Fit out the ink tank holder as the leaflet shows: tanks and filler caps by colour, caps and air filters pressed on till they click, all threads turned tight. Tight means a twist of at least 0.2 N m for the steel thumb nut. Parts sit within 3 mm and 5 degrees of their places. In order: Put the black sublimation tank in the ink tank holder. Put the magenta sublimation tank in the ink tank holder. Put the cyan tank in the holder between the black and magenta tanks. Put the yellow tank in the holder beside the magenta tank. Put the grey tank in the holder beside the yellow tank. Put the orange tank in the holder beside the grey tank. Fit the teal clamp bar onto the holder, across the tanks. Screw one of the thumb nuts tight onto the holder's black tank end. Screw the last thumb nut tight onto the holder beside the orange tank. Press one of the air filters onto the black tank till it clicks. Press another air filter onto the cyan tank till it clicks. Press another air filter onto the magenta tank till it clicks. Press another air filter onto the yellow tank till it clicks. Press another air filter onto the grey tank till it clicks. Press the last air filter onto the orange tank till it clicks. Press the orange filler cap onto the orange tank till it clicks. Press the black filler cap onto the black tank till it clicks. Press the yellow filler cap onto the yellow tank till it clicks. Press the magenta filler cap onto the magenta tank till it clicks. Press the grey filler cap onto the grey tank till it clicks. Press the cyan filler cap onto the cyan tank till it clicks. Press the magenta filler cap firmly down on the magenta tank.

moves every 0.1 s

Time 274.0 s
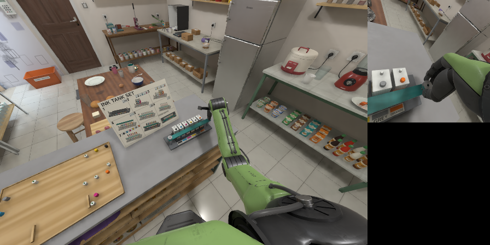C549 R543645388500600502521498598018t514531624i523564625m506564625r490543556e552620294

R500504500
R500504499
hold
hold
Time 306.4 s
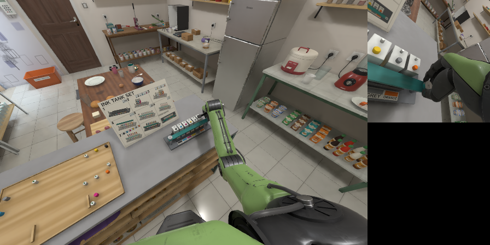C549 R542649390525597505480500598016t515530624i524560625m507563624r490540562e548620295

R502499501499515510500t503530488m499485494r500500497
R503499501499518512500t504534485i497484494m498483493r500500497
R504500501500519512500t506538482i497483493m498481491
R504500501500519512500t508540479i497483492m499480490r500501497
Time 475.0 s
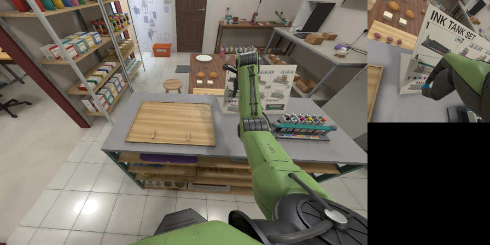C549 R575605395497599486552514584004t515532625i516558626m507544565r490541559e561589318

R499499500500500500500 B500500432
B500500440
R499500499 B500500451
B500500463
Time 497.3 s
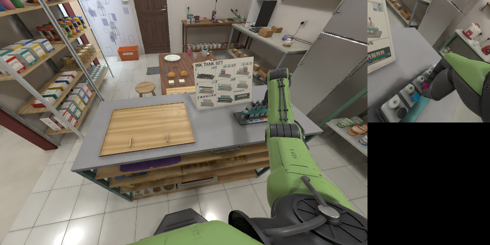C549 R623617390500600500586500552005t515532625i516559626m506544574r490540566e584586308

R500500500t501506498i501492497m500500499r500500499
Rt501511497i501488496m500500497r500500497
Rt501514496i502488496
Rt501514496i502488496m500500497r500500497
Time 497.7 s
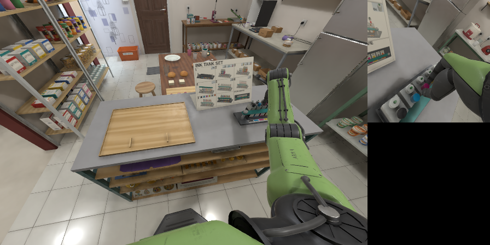C549 R624617390500600500586500552003t515532624i516557625m506544572r490540564e584586308

R500498500t501515495i502487495m500500497r500500497
R500496500m500500497
Rm500500497r500500497
Rt502515495i503486495m500500497
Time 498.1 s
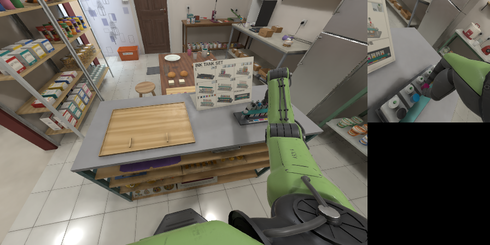C549 R623616390500600499586501552003t515533624i516557625m506544568r490540560e584586308

Rm500500497r500501497
Ri502486495m500500497
Rt501513496i501488496
R499498500t500505499i500495499m500500501
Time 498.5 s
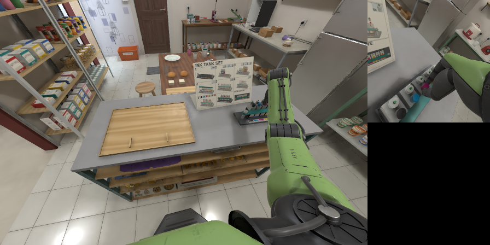C549 R624616390500600499586500552003t515533624i516557626m506544565r490541558e584586308

R499500500t500499500i501501500r500499501
Rt500498500i501502500
Rt500497500i500503500
Rt500497500i500504500
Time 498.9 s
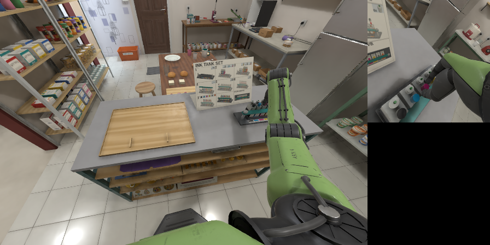C549 R624616391500600500586500552008t515530625i517560626m506544567r490540558e585586308

R500500499t500496500i499506500m500500502r500500503
R500489499t500499500m500499505r500500505
R501474499501500500500i499502500m500500505r500500505
R506463498t500493500i499509500m500500505r500500504
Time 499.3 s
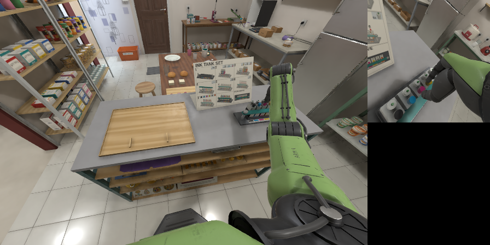C549 R624611390500600500586500552012t515528625i516565626m506543571r490540563e585585308

R513460495501501500500t500484500i499516500m500500502r500500503
R521463490501503500500t500478500i499522500m500500502
R527468486500504500500
R531472483500504500500i500509499
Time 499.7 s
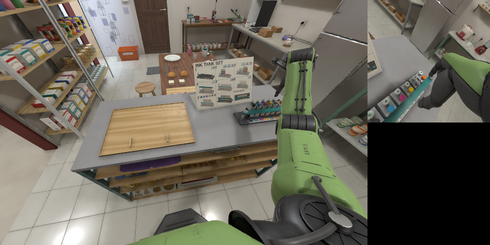C549 R633594386500600501588500548044t514506625i515588626m506544574r490540566e589577309

R532475481500505500500
R533477479500505500500
R533478477500505499500
R533481475500506500500
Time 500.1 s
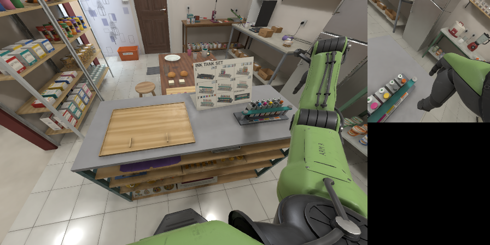C549 R647585377500600501591499541047t515504625i515590625m506544574r490540566e595569306

R532482474499506500500
R528485476499505500500
R523489480500504500500
R514494488
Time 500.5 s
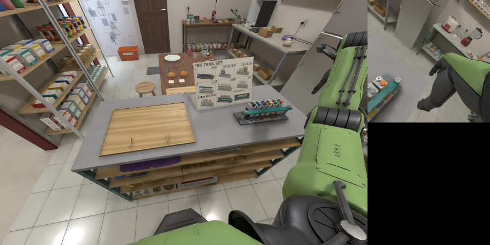C549 R659579368500600501594500535047t515504625i515590625m506544574r490540566e601564302

R505497495500501500500
hold
hold
hold
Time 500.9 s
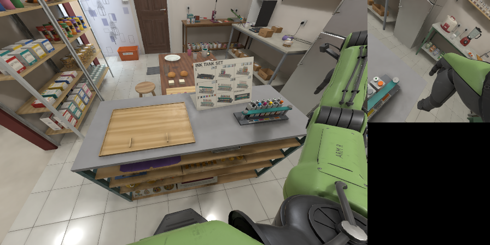C549 R659579367500600501594500534047t515504625i515590625m506544574r490540566e602563302

hold
hold
hold
hold
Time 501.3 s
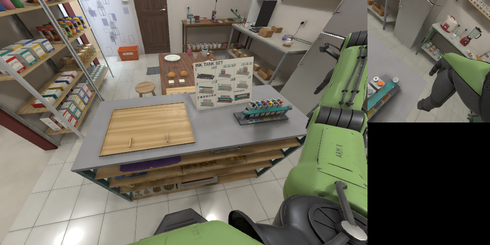C549 R659579367500600501594500534047t515504625i515590625m506544574r490540566e602563302

hold
hold
hold
hold
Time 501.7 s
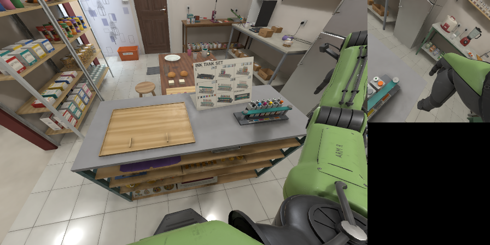C549 R659579367500600501594500534047t515504625i515590625m506544574r490540566e602563302

done
